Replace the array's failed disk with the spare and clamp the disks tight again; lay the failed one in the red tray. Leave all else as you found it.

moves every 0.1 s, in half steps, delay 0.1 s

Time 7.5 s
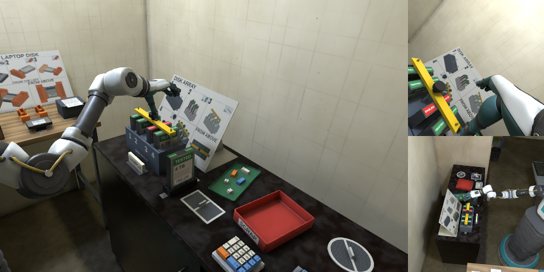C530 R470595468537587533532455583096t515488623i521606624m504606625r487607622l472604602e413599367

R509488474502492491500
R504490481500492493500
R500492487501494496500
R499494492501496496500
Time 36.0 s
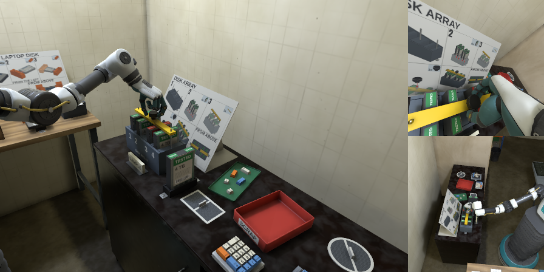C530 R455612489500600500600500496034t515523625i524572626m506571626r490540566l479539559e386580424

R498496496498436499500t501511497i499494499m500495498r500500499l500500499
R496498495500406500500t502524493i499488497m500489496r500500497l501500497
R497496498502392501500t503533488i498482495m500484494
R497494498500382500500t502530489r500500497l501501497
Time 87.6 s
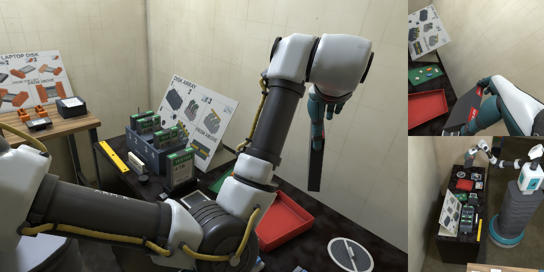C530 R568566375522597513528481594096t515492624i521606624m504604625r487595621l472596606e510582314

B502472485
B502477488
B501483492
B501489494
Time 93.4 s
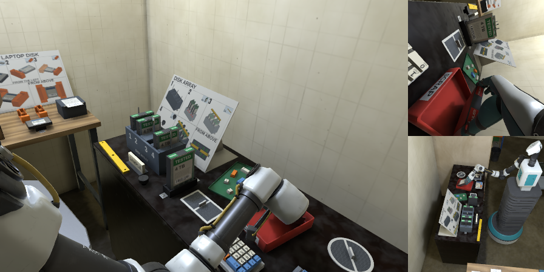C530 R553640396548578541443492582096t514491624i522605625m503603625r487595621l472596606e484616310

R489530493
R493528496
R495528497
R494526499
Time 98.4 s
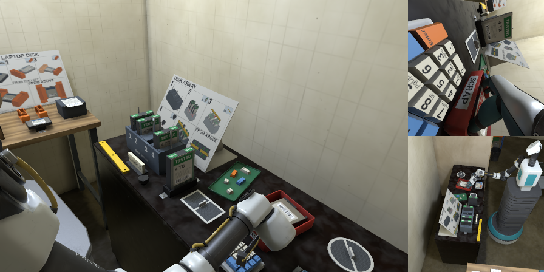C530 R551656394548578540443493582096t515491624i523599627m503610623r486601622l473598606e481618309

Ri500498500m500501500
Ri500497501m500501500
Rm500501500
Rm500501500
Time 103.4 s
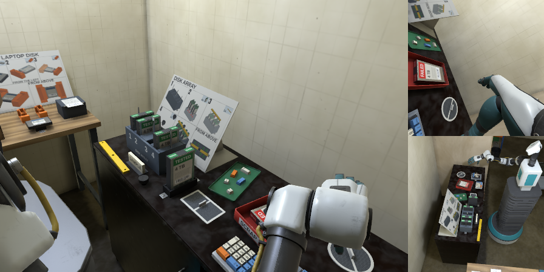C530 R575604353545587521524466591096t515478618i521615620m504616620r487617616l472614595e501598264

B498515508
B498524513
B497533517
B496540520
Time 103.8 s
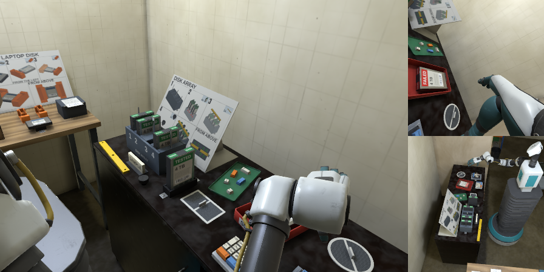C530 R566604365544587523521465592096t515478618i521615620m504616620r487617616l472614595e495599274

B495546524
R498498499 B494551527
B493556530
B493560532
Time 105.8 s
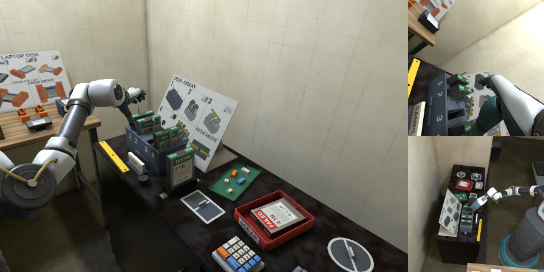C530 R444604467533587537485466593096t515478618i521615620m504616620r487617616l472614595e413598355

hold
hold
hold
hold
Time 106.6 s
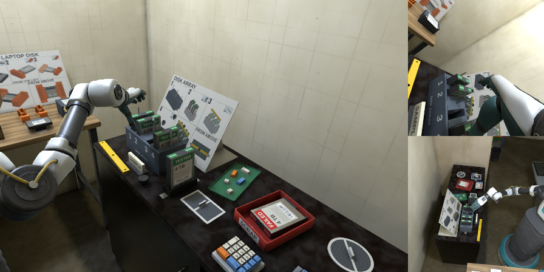C530 R444604467532587538485466593096t515478618i521615620m504616620r487617616l472614595e413598355

R522498484498516509500
R535498474496524512500
R544498468496530515500
R551500466495534516500
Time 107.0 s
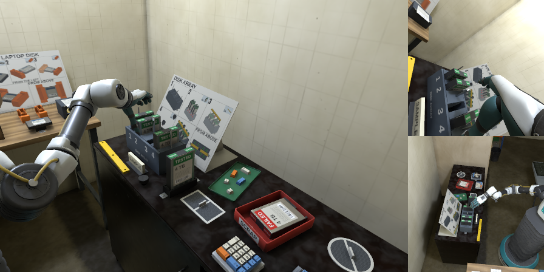C530 R451604462530590531502467594096t515478618i521615620m504616620r487617616l472614595e416594351

R555502464495536516500
R555500464495536516500
R555500464495536516500
R553500462495536516500
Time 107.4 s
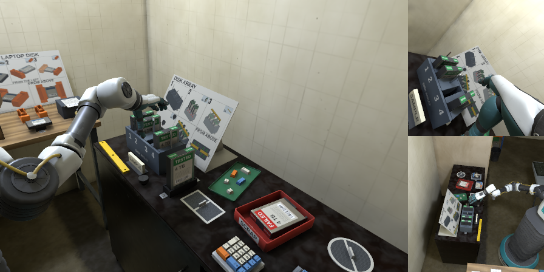C530 R462606454526594521529472591096t515478618i521615620m504616620r487617616l472614595e420588348

R553500462495534516500
R553500462494534518500
R555502464496536519500
R555502464495536516500
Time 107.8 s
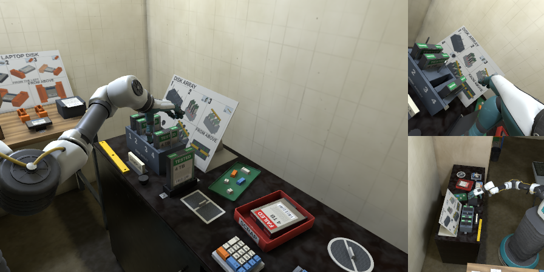C530 R473607446517598513554480582096t515478618i521615620m504616620r487617616l472614595e423583347

R554500465495534516500
R550500467495532516500
R543502470496528515500
R526514479497520508500
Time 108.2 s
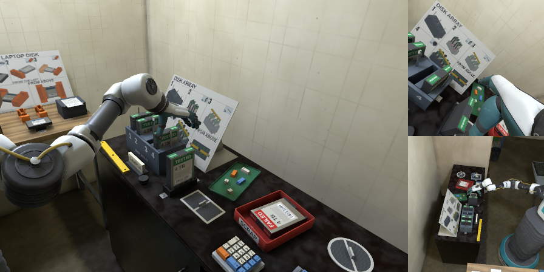C530 R484608439508599507572489568096t515478618i521615620m504616620r487617616l472614595e424582350

R513522490498510503500
R502518497
hold
hold
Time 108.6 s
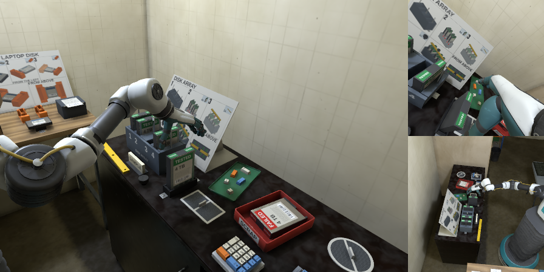C530 R486611438506600506575491565096t515478618i521615620m504616620r487617616l472614595e423584352

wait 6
R496498499
hold
hold
hold
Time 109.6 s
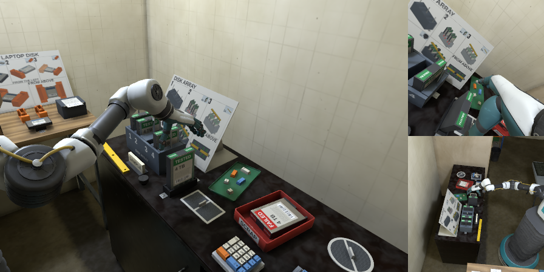C530 R485612438507600506575491565096t515478618i521615620m504616620r487617616l472614595e423584351

R499514502t500502501i500495502r500496503l500496503
R498534503t500509503i500491503m500498501
R498548503t500503501i500496501m500499500
R499546502t500509503i500497500m500497501
R498542499t500499500i501507496m500497502
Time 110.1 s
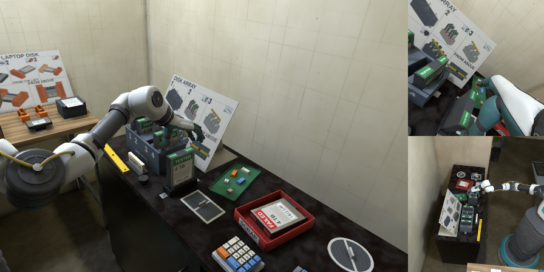C530 R486619438507600506575491565096t515483619i520605624m504615620r487613619l472610598e420589353

R498536499t500501501i501503498m500499501
R497522498t500496499i501507496m500499501
Ri500507496
Ri500507495
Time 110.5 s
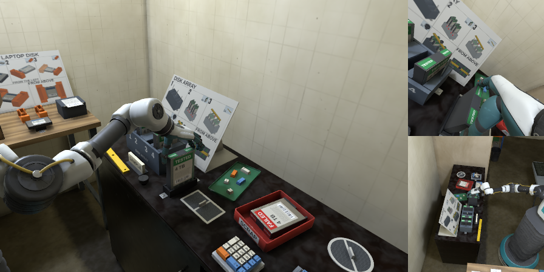C530 R486625438507600506575491565096t515484620i521608623m504613621r487613619l472610598e418592353

Rt500503502i500499500m500495503r500492503l500494504
Rt500510505i500495502m500489504r500486503l500490506
Rt500511504i500499500m500489503r500487502l500490506
Rt500511502i500501499m500489501r500488500l500493504
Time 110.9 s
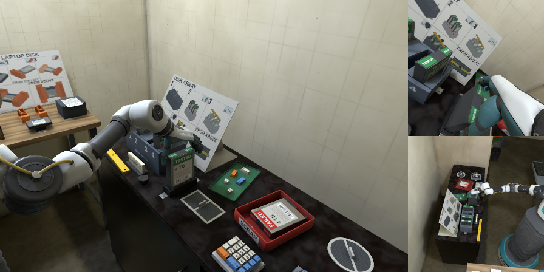C530 R486626438507600506575491565096t515487623i521609623m504606625r487602622l472603603e418592353

R497496500t500506502i500494503m500499501r500501500l500500501
Rt500519504i500486505m501494501
Rt501536503i500478506m501490501
Rt501543502i499478505m501488501
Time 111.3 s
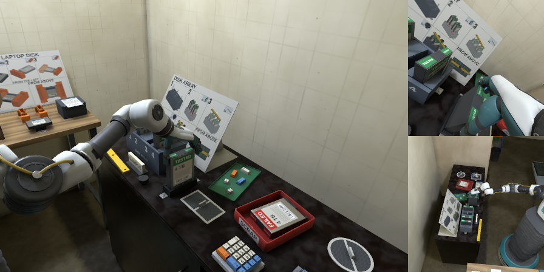C530 R485625438507600506575491565096t515490624i521608623m504605625r487601622l472600605e418592353

Rt501543502i499474506m500484501r500498500l500499500
Rt501540501i499472506m500482501
Rt501539501
hold
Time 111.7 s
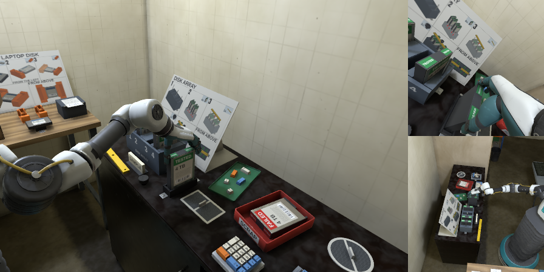C530 R485625438507600506575491565096t515494625i521609623m503606625r487599622l473596606e418592353

hold
R497476500
R497450500
R499426502
R495412504
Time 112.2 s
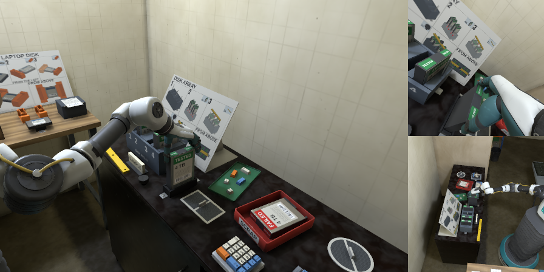C530 R486621438506600506575491565096t515494625i521607624m504607625r487599622l473595607e421588353

R486404512501500496500
R479398524505500494500
R472396537506500492500
R470392543507500490500
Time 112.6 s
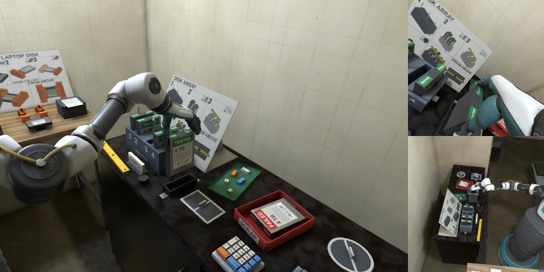C530 R484603442509599507575488565096t515494625i521607624m503606625r487599622l473595607e423585357

R468388546508500489500
R467386548508500489500
R464390551507500490500
R460400557505500494500
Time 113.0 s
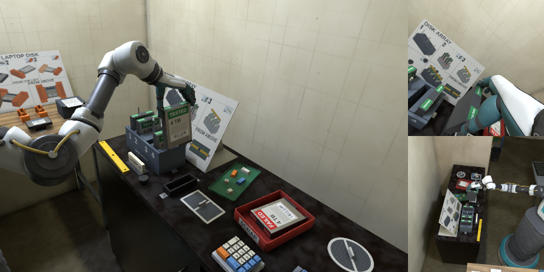C530 R478582452516598513574480564096t515494625i521607624m503606625r487599622l473595607e420586375

R453428572
R447460588499500502500t500539501i499474505m501481501
R446504592494500508500
R448538586490500513500
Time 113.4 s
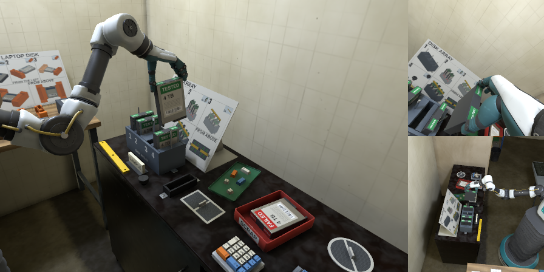C530 R469571467516598513574480564096t515494625i521607624m504606625r487599622l473596607e408584402

R456560572488500513500
R465564556490500510500
R479566532495500506500
R489568512
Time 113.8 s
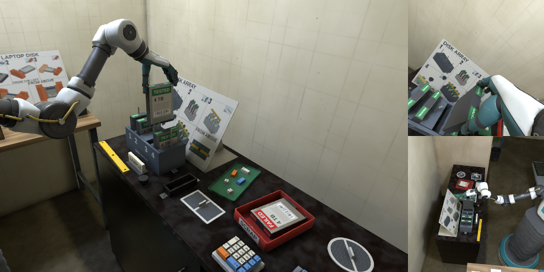C530 R461584481507600505575491565096t515494625i521607624m504606625r487599622l473596607e399585411

R496562499
R497546498
R497522498
hold
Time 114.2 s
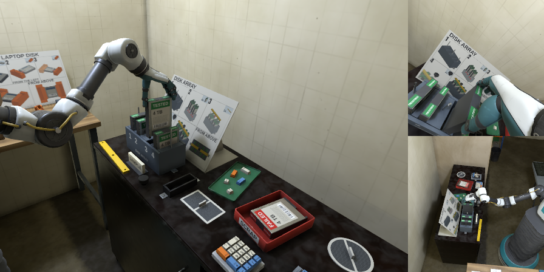C530 R461597482506600505575492565096t515494625i521607624m504606625r487599622l473596606e398591408

R497494498
R497492498
hold
hold
hold
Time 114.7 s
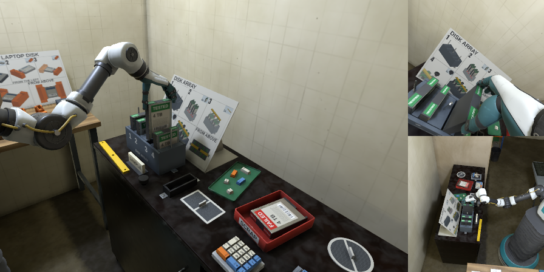C530 R461598482506600506575492565096t515494625i521607624m504606625r487599622l473596606e398591408

hold
hold
hold
R497490498
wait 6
R494494498
R491496498502498497500
R490496500
R490496500504498495500t500538501i498474505m501480501
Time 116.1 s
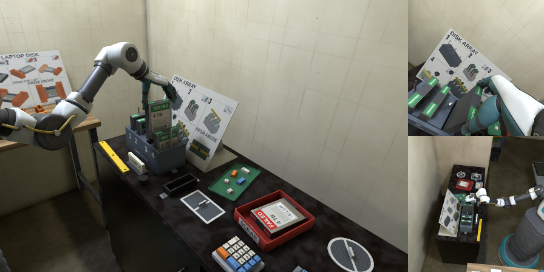C530 R460598482507600506575490566096t515494625i521607624m504606625r487599622l473597606e397592407

R493496500
R494500498
R496498499
R497500498
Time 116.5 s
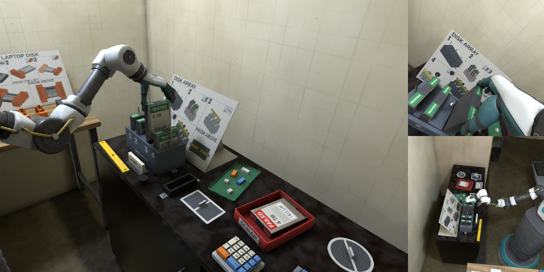C530 R460599482509599508574488566096t515494625i521607624m504606625r487599622l473597606e397594406

R497502498
R497504498
R497500498
hold
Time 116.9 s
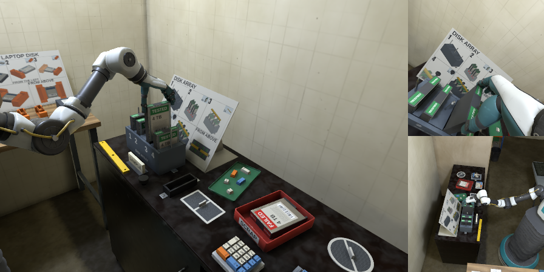C530 R460601482509599508574488566096t515494625i521607624m504606625r487599622l473597606e396595405

hold
R498512496
R499528494
R500544493
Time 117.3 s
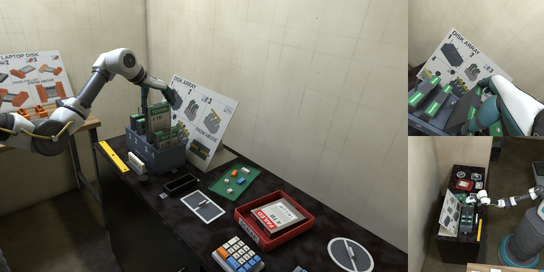C530 R460603482509599508574488566096t515494625i521607624m504606625r487599622l473597606e396596404

R500544493
R499550494
R498550496
R495542496
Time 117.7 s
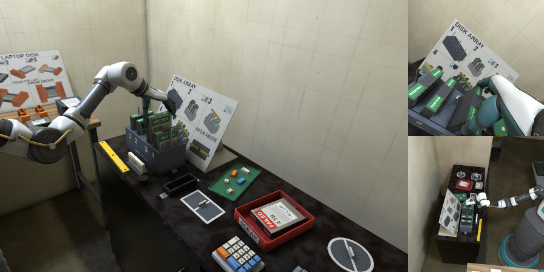C530 R461614481509599508574488566096t515494625i521607624m504606625r487599622l473597606e395600400

R495528496
R496518499
R496514499
R497506498
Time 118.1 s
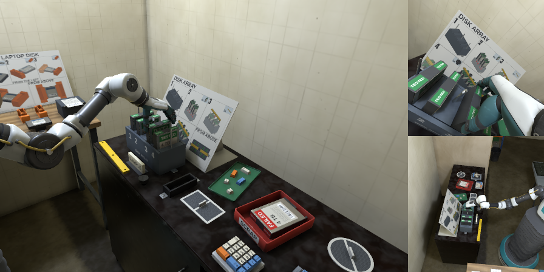C530 R461621481509599508574488566096t515494625i521607624m504606625r487599622l473597606e394602399

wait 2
Rt500537501i499474505
hold
R497496498t499518503i500487504m501490501l500501500
Rt499500500i499500500m500500501l500501500
Rt500498500i500502499m500502499r500502500l500502499
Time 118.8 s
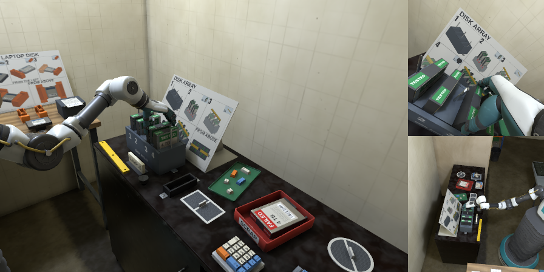C530 R461622481509599508574488566096t515492624i521608623m504608626r487599622l473598606e394602399

R496496499t501497499i500504497m500504497r500505500l500503498
Rt501492497i500509494m500510493r500516495l500511493
Rt501480490i500523481m500520485r500526486l498524481
Rt502473481i500523480m500519485r501521487l497523482
Rt501480485i500513488m500512490
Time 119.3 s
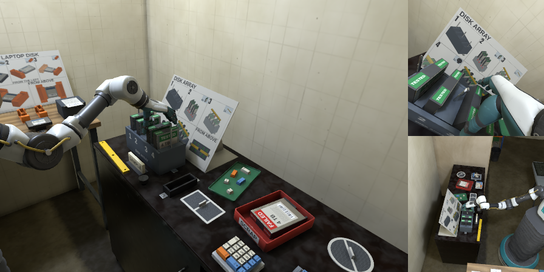C530 R460622481509599508574488566096t516477618i521623614m504623615r487620613l473613596e394602399

Rt500491491i500503497r500507494
Rt497499498l499504495
Rt498500500
hold
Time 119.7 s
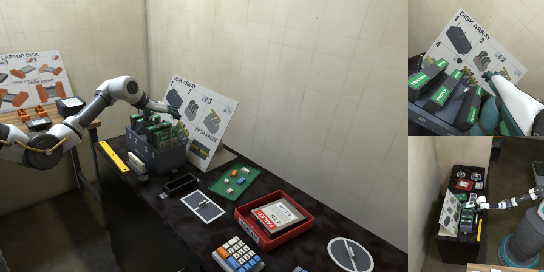C530 R460622481509599508574488566096t515464606i521631606m504630608r487630605l470624585e394602399

hold
R497476498
R497458498
R494442495495500506500
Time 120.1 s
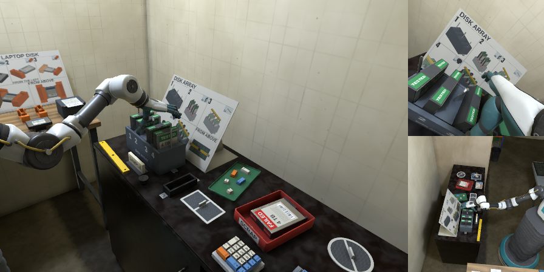C530 R460619481509599508574488566096t515463607i521630607m504630608r487631605l469625583e394601400

R489444492489502512500
R489448492489502512500
R490464493490502510500
R494478495
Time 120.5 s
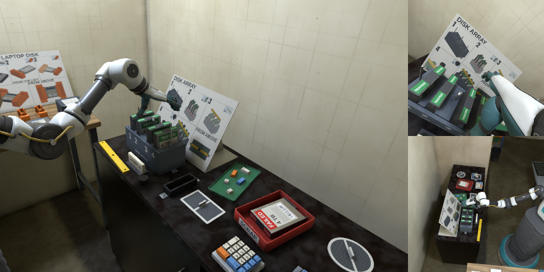C530 R458610480502600501576498565096t515463607i521630607m504630608r487631605l469625583e396596405

hold
hold
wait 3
R496498499
hold
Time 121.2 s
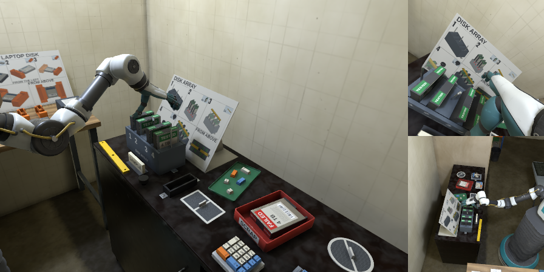C530 R458609479501600500576500565096t515463607i521630607m504630608r487631605l469625583e396595405

R497498498
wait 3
Rt500501500i501498502
Rt501505505i501493507m501497503r500492504l500498502
Rt503512511i502485513m502489510r500458510l501483515
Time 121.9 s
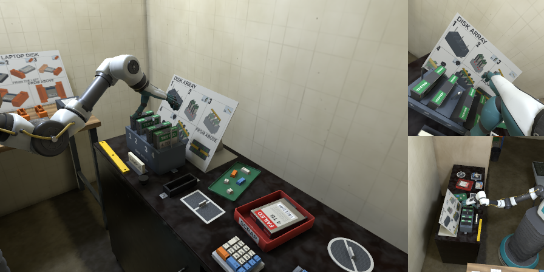C530 R458609479500600500576500565096t515464607i521629608m504630608r487630605l469625583e396595405

Rt502518513i502480514m502486512r501420489l505441519
Rt501518511i502482510m502484511r502424465l509420491
Rt501513507i501489506m501485509r503455456l508436461
Rt500507503m501490505
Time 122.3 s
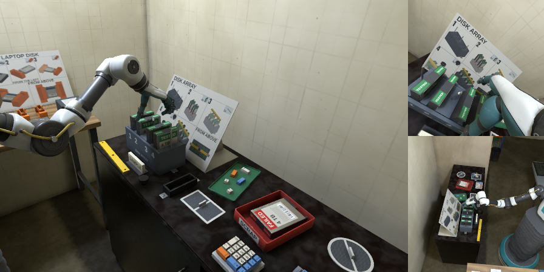C530 R458609479500600500576500565096t517483621i523608623m506614622r489546587l476551593e396595405

Rt498503501r501498490l501496479
hold
Rr500500498
Rt499501500i500498500m500499500r500500496l500500499
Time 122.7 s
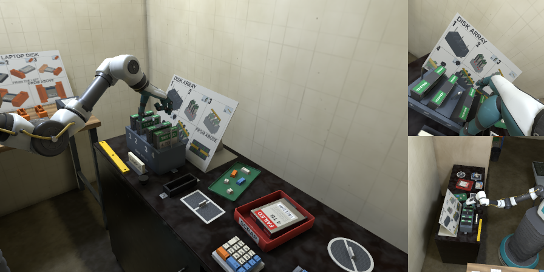C530 R458609479501600500576500565096t515487623i524606624m507607625r490540570l479539561e396595405

R488498499504500498500t500512501i500484501m500488500
R476500499510500493500t500513501
R453506500518500486500t500514501i500486500m500488500
R433508500526500482500i500488500m500488500
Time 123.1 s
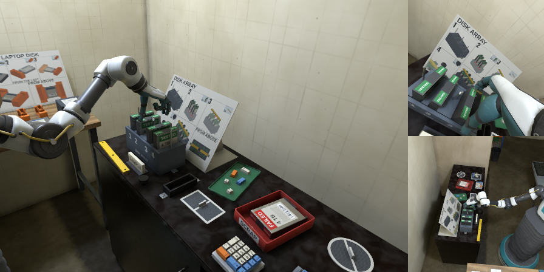C530 R456610480504600504576494565080t515499626i524591625m507596625r490540566l478539560e393600401

R413508500530502480500t500505499i500487500m500488500
R399506502533502482500t500510500i500489500m500488500
R393512502528502486500t500511500i500495500m500489500
R392522504522502491500t500510500i500497500m500495500
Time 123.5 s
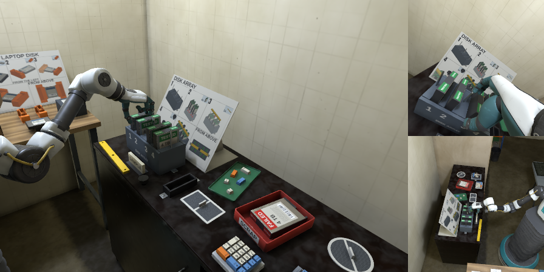C530 R439612481517595525574471561055t515509625i524577625m507581625r490540566l478539560e377615393

R404544505508502499500t500499500i500499500m500499500
R421568506495502506500t501509499i500494500m500495499r500500499l501500498
R442588507482502514500t500504500i500500501m500498500r500499500l501500499
R458598506474502518500t501513498i500494499m500493499r500500499
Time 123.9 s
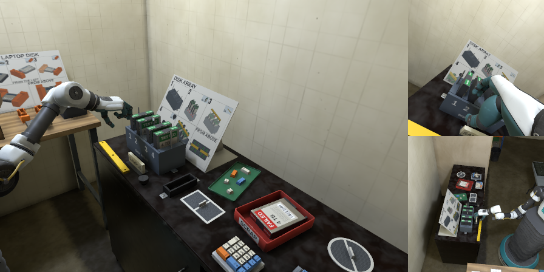C530 R421623482517595527575470558043t515517624i524573625m507575625r490540566l479539559e360620392

R470596507468502519500t499500500i500503500m500501500r500500501l500500501
R474594505468502519500
R479576504474502515500
R483556502482500511500i500501500
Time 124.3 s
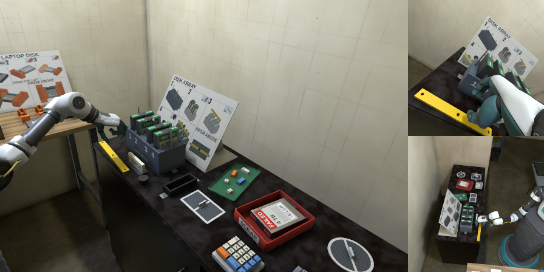C530 R415643482504600507579492561040t515520624i524575625m507575625r490540566l479539560e358618396

R492530501488500506500t500499500
R496512499
hold
hold
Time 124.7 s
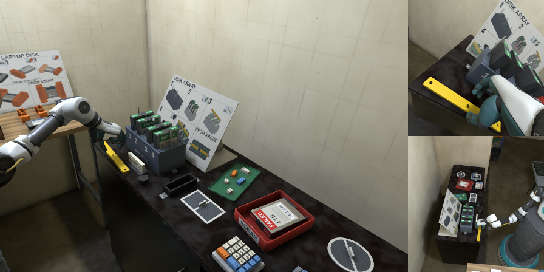C530 R413649483500600500579500561042t515519624i524575625m507575625r490540566l479539560e358617398

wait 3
R498512496
R496526495
R496534492t501507499i500497500m500497500r500500499l500500499
R498530496t500502500i500498500m500498500
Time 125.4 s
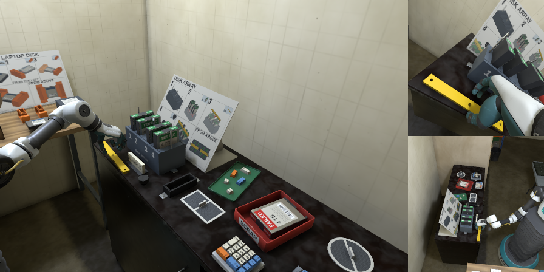C530 R413653482500600500579500561040t515520624i524575625m507575625r490540566l479539560e358618396

R498524496t501510498i500495499m500496499
R498516499t500498501i501500500m500500501
Ri500501501m500500501r500500501l500500501
Ri500502501
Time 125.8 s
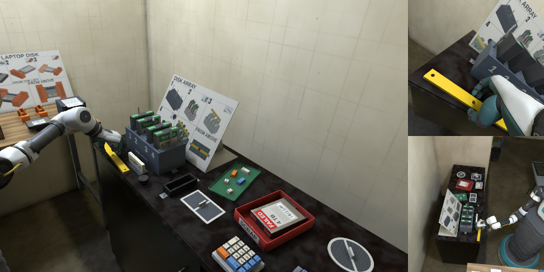C530 R413658482500600500579500561035t515522624i524572625m507573625r490540566l478539559e358618395

hold
Rt500511500i500494500m500488500
Ri500491500
Rt500507500i500493500m500494500
Rt500501499i500493499m500501499
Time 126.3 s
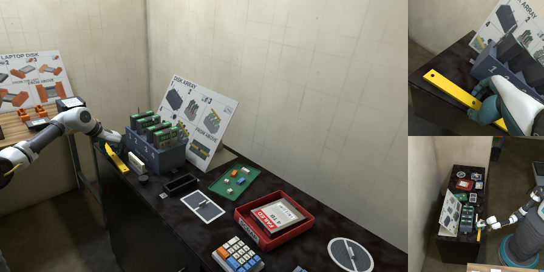C530 R413657482500600500579500561024t515527625i524566626m507565626r490540566l478539560e358618395

Rt501516495i499494498m499492496r500500498l501500499
Rt503529490i498488496m499485494r500500497l501500497
Rt505540482i497483493m499481492
Rt505540481r500500497l501500497
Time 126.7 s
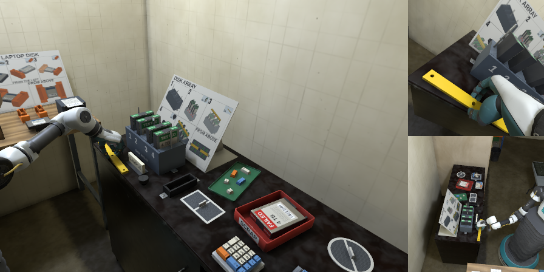C530 R413658482500600500579500561021t515528625i523563625m506563625r490540564l479539558e358618395

Ri498483494m499482492r500500497l501501497
Rt504538483r500500497
Rt504536484i498484494m498483492r500500497l500500498
Rt503533487i498485495m498484493r500500497l500500498
